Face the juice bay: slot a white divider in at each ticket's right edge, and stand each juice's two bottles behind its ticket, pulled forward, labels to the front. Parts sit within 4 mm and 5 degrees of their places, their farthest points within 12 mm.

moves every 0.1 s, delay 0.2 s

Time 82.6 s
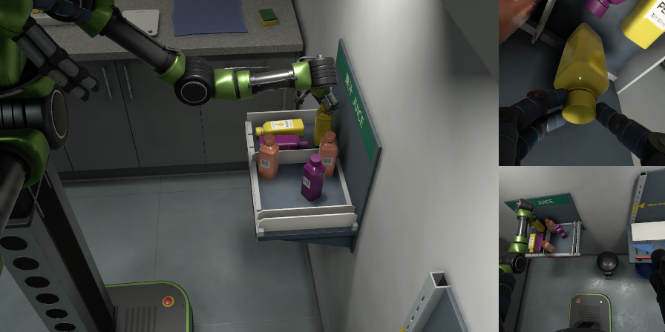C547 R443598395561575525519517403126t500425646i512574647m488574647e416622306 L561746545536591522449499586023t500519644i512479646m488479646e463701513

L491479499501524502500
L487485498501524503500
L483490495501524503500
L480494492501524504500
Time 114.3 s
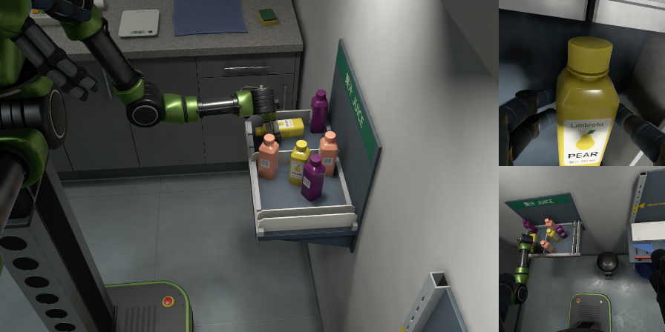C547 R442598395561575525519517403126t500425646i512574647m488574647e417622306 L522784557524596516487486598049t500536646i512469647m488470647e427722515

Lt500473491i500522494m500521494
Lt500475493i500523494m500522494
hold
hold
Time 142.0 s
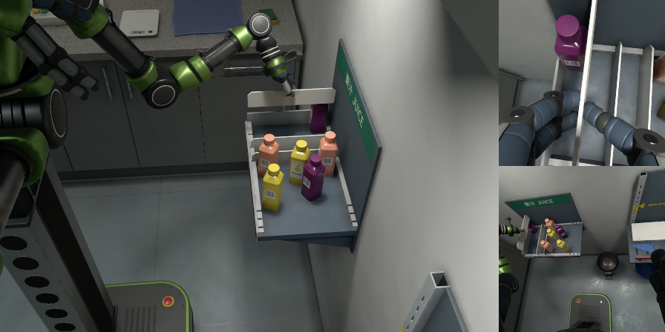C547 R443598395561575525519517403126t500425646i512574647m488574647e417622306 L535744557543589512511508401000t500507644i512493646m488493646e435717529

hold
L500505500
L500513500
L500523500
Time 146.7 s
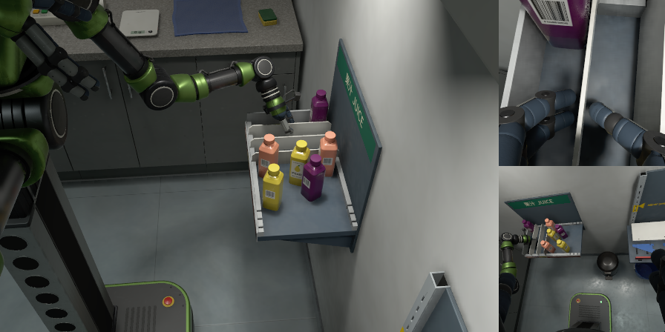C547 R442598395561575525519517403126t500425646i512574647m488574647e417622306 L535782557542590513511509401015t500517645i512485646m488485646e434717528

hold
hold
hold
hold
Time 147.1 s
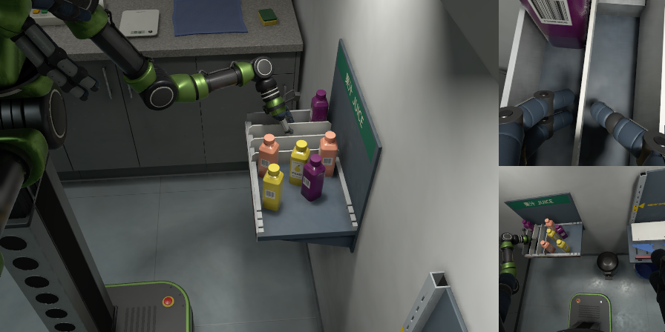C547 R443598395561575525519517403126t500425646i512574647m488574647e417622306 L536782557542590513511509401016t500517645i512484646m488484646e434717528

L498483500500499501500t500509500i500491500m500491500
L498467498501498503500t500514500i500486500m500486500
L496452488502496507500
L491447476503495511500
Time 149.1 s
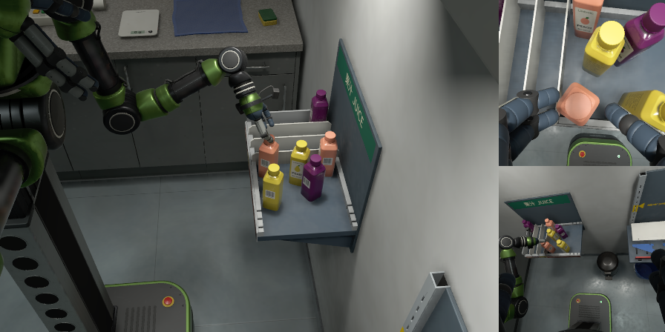C547 R442598395561575525519517403126t500425646i512574647m488574647e417622306 L515746512542591503507500400044t500531645i512470646m488470646e411726512

hold
hold
hold
L499501502
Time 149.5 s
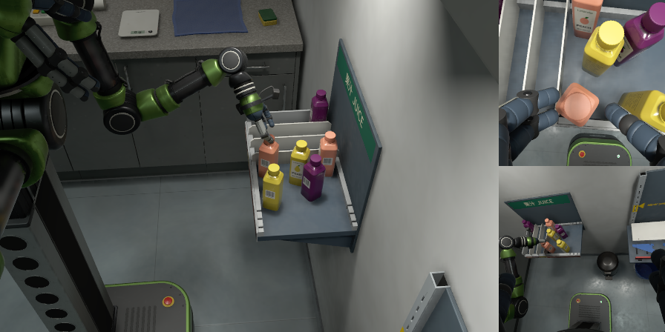C547 R442598395561575525519517403126t500425646i512574647m488574647e417622306 L515746512542591503507500400044t500531645i512470646m488470646e411726512

hold
L499500501
hold
hold
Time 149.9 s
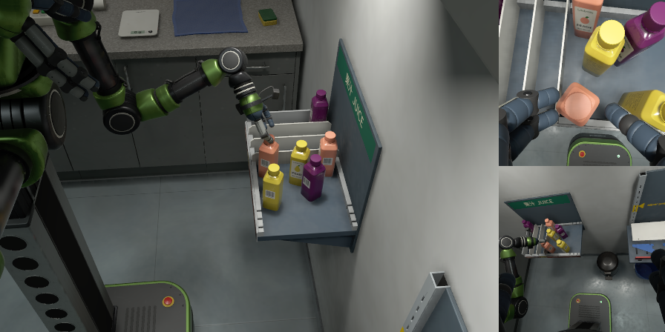C547 R443598395561575525519517403126t500425646i512574647m488574647e417622306 L515746513542591503507500400044t500531645i512470646m488470646e411726512

hold
L499509502
L499518502
L499522502
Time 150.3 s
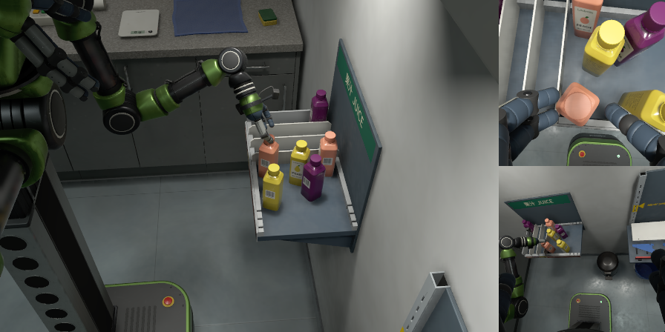C547 R442598395561575525519517403126t500425646i512574647m488574647e417622306 L515746512542591503507500400044t500531645i512470646m488470646e411726512

L499517502
L499510502
hold
hold
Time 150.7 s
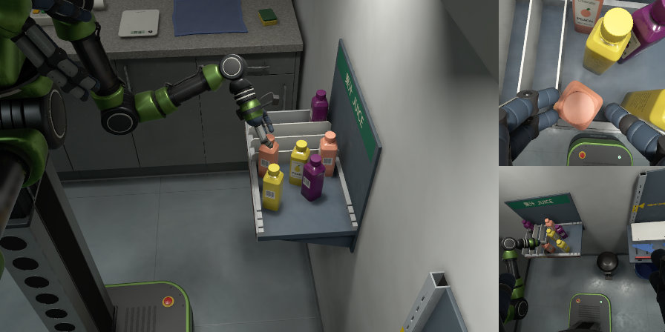C547 R443598395561575525519517403126t500425646i512574647m488574647e417622306 L515753513542591503507500400044t500531645i512470646m488470646e409726511

hold
hold
hold
hold
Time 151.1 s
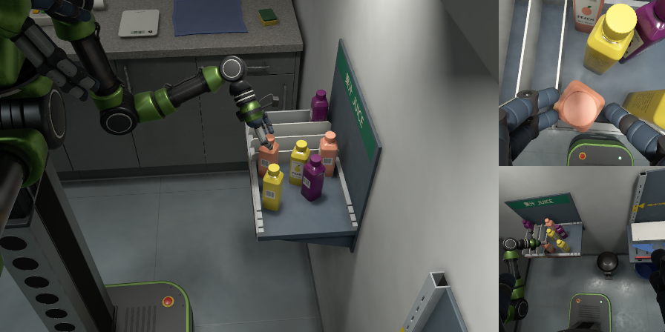C547 R442598395561575525519517403126t500425646i512574647m488574647e417622306 L515753513542591503507500400044t500531645i512470646m488470646e409726511

hold
L499499501
hold
hold
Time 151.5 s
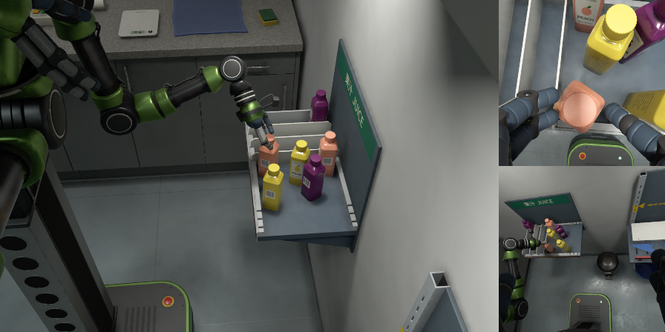C547 R443598395561575525519517403126t500425646i512574647m488574647e417622306 L515753513542591503507500400044t500531645i512470646m488470646e409726511

hold
Lt500492500i500508500m500508500
Lt500488500i500511500m500512500
Lt500488500i500511500m500512500
Lt500498500i500501500m500502500
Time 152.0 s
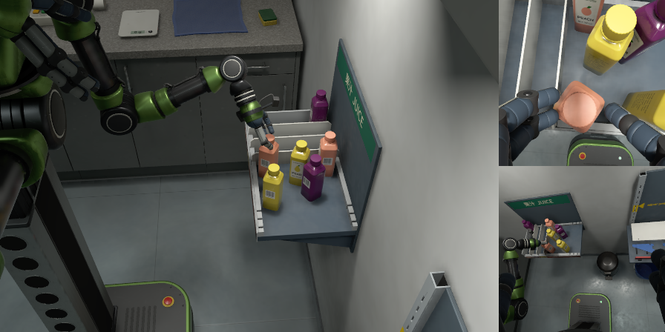C547 R443598395561575525519517403126t500425646i512574647m488574647e417622306 L516753513542591503507500400032t500525646i512476646m488476647e409726511

Lt500494497i500504498m500504498
L499500500t500487494i500510496m500510496
Lt500483492i500514495m500514495
Lt500484494i500513496
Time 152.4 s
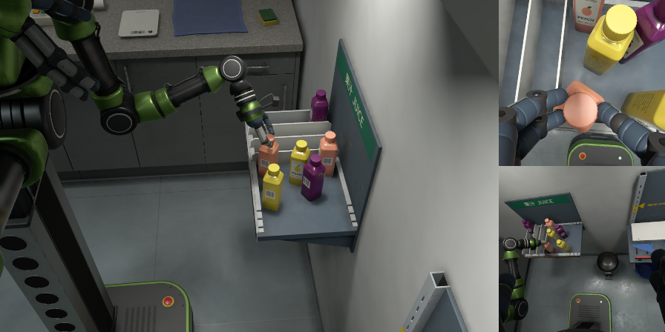C547 R442598395561575525519517403126t500425646i512574647m488574647e417622306 L515753513542591503507500400026t500521645i512478646m488479646e409726511

Lt500484494i500514496m500515495
hold
hold
L499492502
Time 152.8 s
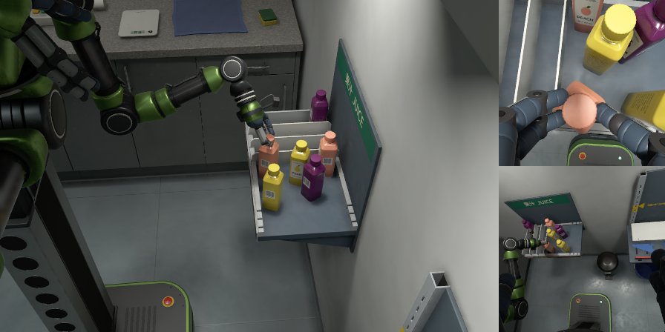C547 R443598395561575525519517403126t500425646i512574647m488574647e417622306 L516753513542591503507500400023t500520644i512479646m488479646e409726511

L499483502
L499467501
L499455502500499500500
L498449506500494501500
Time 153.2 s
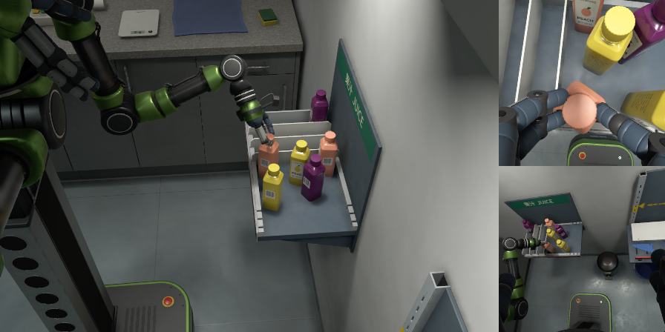C547 R443598395561575525519517403126t500425646i512574647m488574647e417622306 L516749513542591503507500400023t500520644i512479646m488479646e411726512

L497450514501487501500
L495456530501482502500
L495463545501480502500
L496472558501481502500
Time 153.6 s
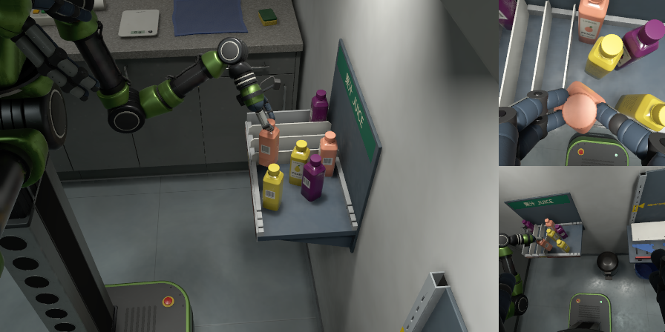C547 R443598395561575525519517403126t500425646i512574647m488574647e417622306 L515733517540591509518501402023t500520644i512479646m488479646e416725513

L497480564501482501500
L497491567501484501500
L497502568501485500500
L495512567500486500500
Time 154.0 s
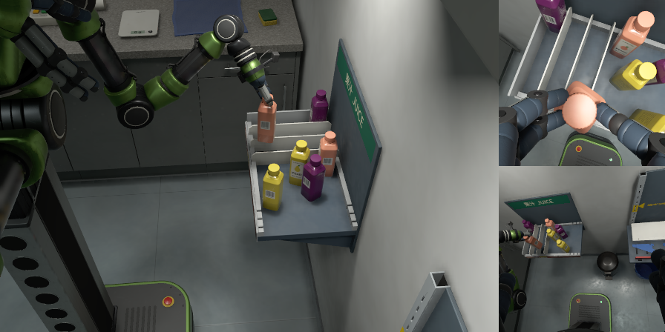C547 R443598395561575525519517403126t500425646i512574647m488574647e417622306 L514726534536592516536502407023t500520644i512479646m488479646e421723518

L494519563500487499500
L494523551500489499500
L495524537500492499500
L496517521500495500500
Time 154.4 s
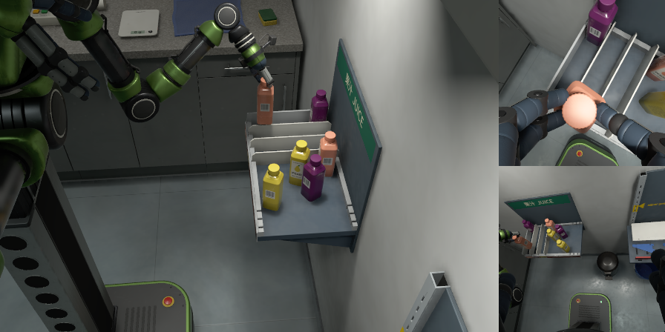C547 R443598395561575525519517403126t500425646i512574647m488574647e417622306 L513732558533592522552502415023t500520644i512479646m488479646e421723522

hold
hold
Lt500485495i500515495
hold
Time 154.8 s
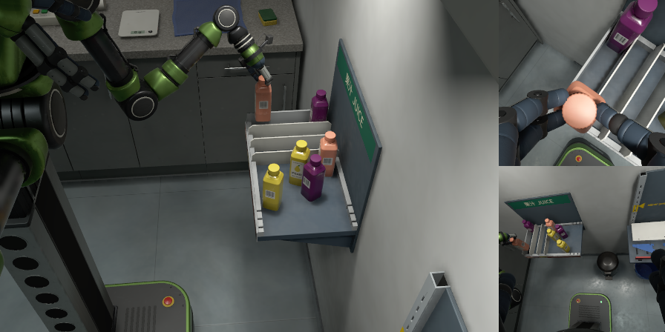C547 R443598395561575525519517403126t500425646i512574647m488574647e417622306 L513736563532592523556502417023t500520644i512479646m488479646e420723523

hold
L499511501501499500500
L499523501
L498534500501499501500
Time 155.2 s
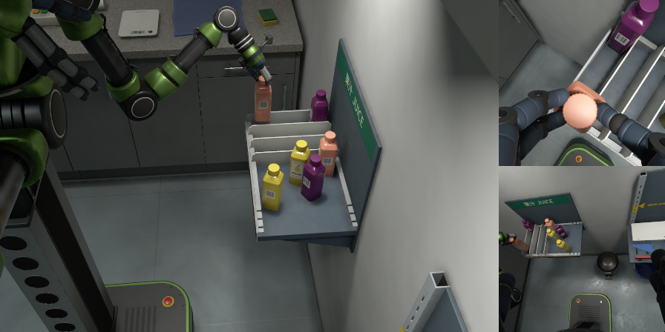C547 R443598395561575525519517403126t500425646i512574647m488574647e417622306 L513737563532592524556502417023t500520644i512480646m488480646e420723523

L497536500
L495531500
L493523500
L492514500
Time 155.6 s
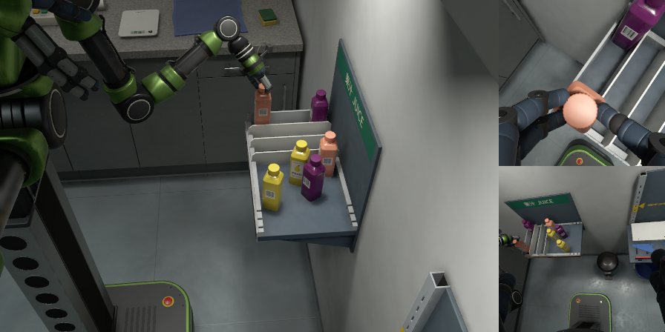C547 R443598395561575525519517403126t500425646i512574647m488574647e417622306 L513747563531592525557503418023t500520644i512480646m488480646e416724520

L493509500
hold
hold
L498499500
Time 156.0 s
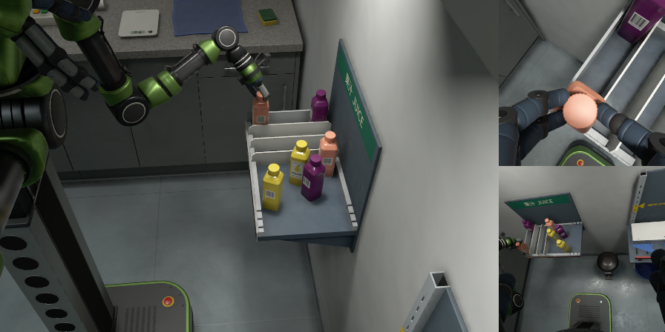C547 R442598395561575525519517403126t500425646i512574647m488574647e417622306 L511753563531592525557503418023t500520644i512480646m488480646e413725519

hold
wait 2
Lt500503499i500491500m500492500
Lt500511500i500492500
Lm500493499
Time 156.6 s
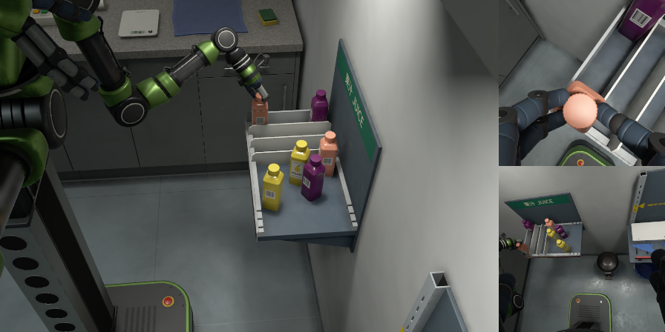C547 R443598395561575525519517403126t500425646i512574647m488574647e417622306 L510753563531592525557503418027t500521644i512477646m488477646e413725519

L499500501t500513500i500492499m500492499
L499501501t500504501i500497500m500496500
Lt500500501m500498501
Li500501501m500501501
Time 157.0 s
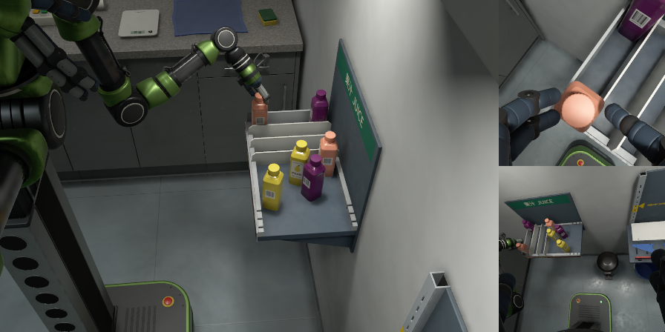C547 R442598395561575525519517403126t500425646i512574647m488574647e417622306 L510753563531592525557503418046t500533644i512470646m488470645e413725519

hold
hold
hold
L499484500i500499500
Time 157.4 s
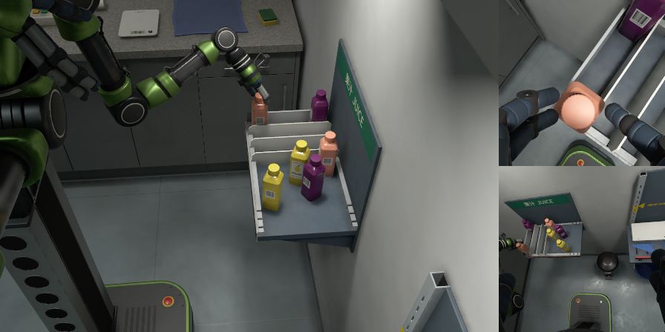C547 R443598395561575525519517403126t500425646i512574647m488574647e417622306 L510753563531592525557503418043t500531645i512471647m488470646e413725519

L501469499500501500500
L512457491500505500500m500499500
L525457481500508501500
L538464470500511501500
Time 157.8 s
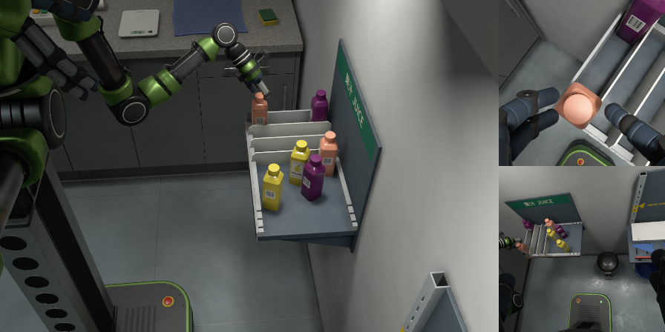C547 R442598395561575525519517403126t500425646i512574647m488574647e417622306 L511746562531592524555503417044t500531645i512470647m488471646e416724520

L545473463500511501500
L549481459500509500500
L551486458500508500500
L551492456500506499500
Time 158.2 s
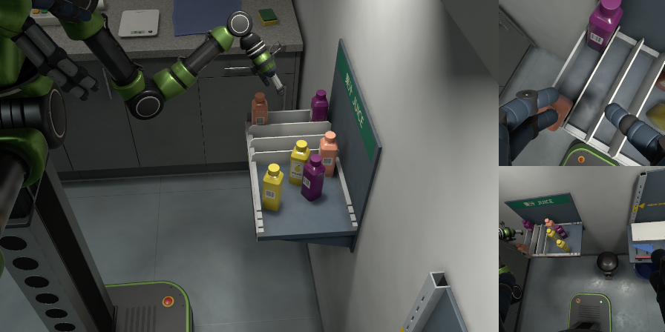C547 R443598395561575525519517403126t500425646i512574647m488574647e417622306 L525735551533592521545504411044t500531645i512470647m488470646e428721523

L550498455499506499500
L548506454499505498500
L546513454499504498500
L543520454499504497500
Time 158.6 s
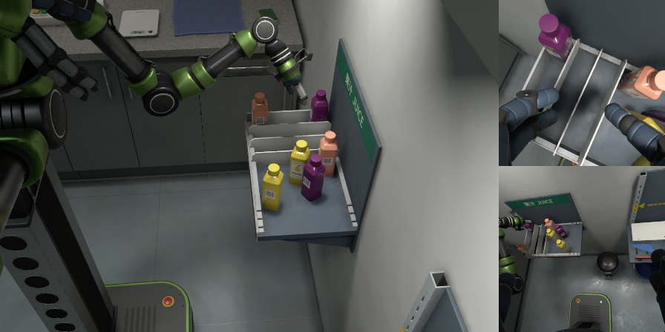C547 R442598395561575525519517403126t500425646i512574647m488574647e417622306 L543734536535592518539504408044t500531645i512470647m488470646e440716521

L540524455498504497500
L534527461498504497500
L527526469498504497500
L516519481499503497500
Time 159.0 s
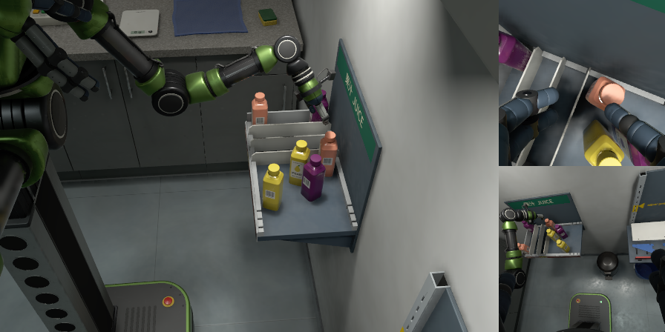C547 R443598395561575525519517403126t500425646i512574647m488574647e417622306 L557742521537591516535502406044t500531645i512470647m488470646e447713516

hold
hold
hold
hold
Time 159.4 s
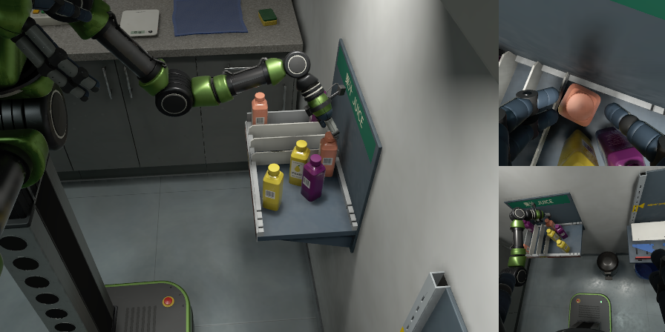C547 R443598395561575525519517403126t500425646i512574647m488574647e416622306 L561746515540591514533500405044t500531645i512470647m488470646e449712515

hold
L499509500
L499518500
L499521500
